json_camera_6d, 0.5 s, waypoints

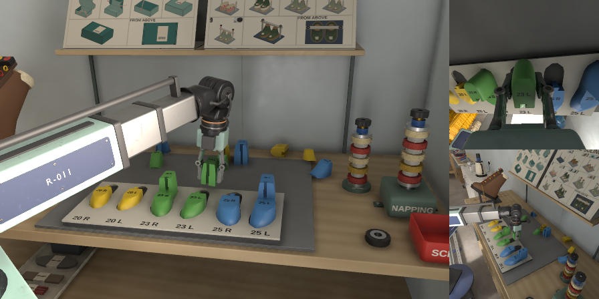R -38 68 1065, -7 92 39, 96 17 -22, 39. Base. Camera 532, -2 -93 -37
{"arm": {"position": [-0.038, 0.068, 1.065], "rotation": [0.266, -0.357, 0.895, 0.961, 0.166, -0.219], "gripper": 0.039}, "base": [0.000, 0.000, 0.000]}

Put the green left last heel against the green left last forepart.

{"arm": {"position": [-0.061, 0.078, 1.044], "rotation": [0.169, -0.363, 0.916, 0.980, 0.157, -0.119], "gripper": 0.028}, "base": [0.000, 0.000, 0.000]}
